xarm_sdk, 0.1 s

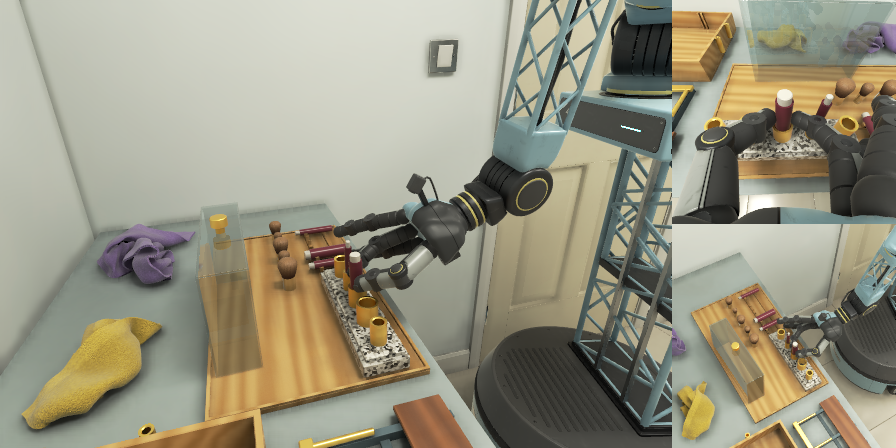R 671 331 92, 87 19 -45, 21 -98 -1, 17, tips 0 -22 175, 30 111 168, 0 19 178, -30 115 165. Base. Camera 697 876 417, 2 -92 -40, -100 -1 -4
arm.set_servo_cartesian([671.0, 330.8, 92.1, -178.2, -63.4, 10.5])
arm.set_gripper_position(95)
arm.move_thumb(0.0, -21.8, 175.5)
arm.move_index(30.3, 110.9, 167.6)
arm.move_middle(0.0, 18.5, 177.8)
arm.move_ring(-30.3, 115.4, 164.9)
base.move(0.0, 0.0, 0.0)

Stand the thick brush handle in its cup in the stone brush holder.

arm.set_servo_cartesian([670.7, 330.6, 91.3, -178.2, -63.3, 10.5])
arm.set_gripper_position(12)
arm.move_thumb(0.0, -18.8, 174.7)
arm.move_index(30.3, 110.9, 167.7)
arm.move_middle(0.0, 14.0, 176.4)
arm.move_ring(-30.3, 117.5, 163.6)
base.move(-0.1, 0.0, 0.0)
